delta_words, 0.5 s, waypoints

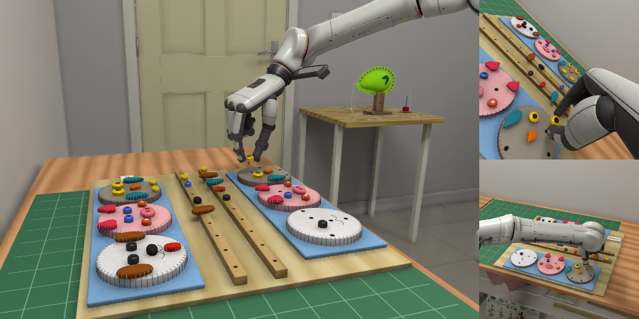R 25 242 940, -7 100 -3, -85 -8 -52, 8, tips 22 46 176, 22 87 178, 9 64 92, -14 60 82, -31 58 74. Base. Camera 321, 0 26 96, 100 -1 0

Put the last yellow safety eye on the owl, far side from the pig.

R right 8 down 10 away 8 ccw 1 tipright 1 close 8t501508498i501493498m500500500r500500500l501500500 B500500500
